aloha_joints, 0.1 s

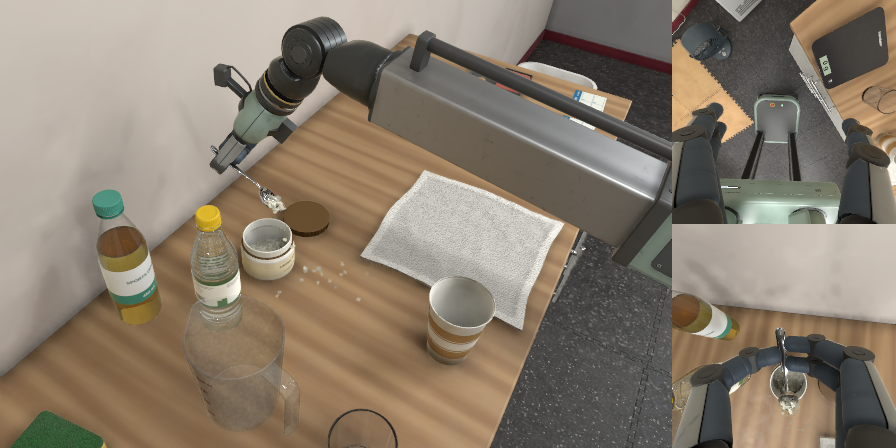R joints 54 96 271 9 -64 76, 557 -813 194, 42 -35 -84, -66 -75 -2, 2, tips 0 -11 130, 12 8 131, -12 8 131. L joints -24 114 172 0 -114 114, 541 -53 325, 0 0 -100, 0 -100 0, 126, tips 0 75 145, 12 -74 147, -12 -74 147. Torso joints 715. Camera 669 -140 712, -29 -66 -69, -93 36 5
[-0.425, 1.997, 0.172, -0.001, -1.998, 1.995, 1.00, 0.000, 0.075, 0.145, 0.012, -0.074, 0.147, -0.012, -0.074, 0.147, 0.942, 1.679, 0.271, 0.151, -1.115, 1.332, 0.02, 0.000, -0.011, 0.130, 0.012, 0.008, 0.131, -0.012, 0.008, 0.131, 0.715]

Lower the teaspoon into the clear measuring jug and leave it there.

[-0.425, 1.997, 0.172, -0.001, -1.998, 1.995, 1.00, 0.000, 0.075, 0.145, 0.012, -0.074, 0.147, -0.012, -0.074, 0.147, 0.941, 1.681, 0.272, 0.151, -1.117, 1.333, 0.00, 0.000, -0.008, 0.128, 0.012, 0.006, 0.130, -0.012, 0.005, 0.129, 0.715]
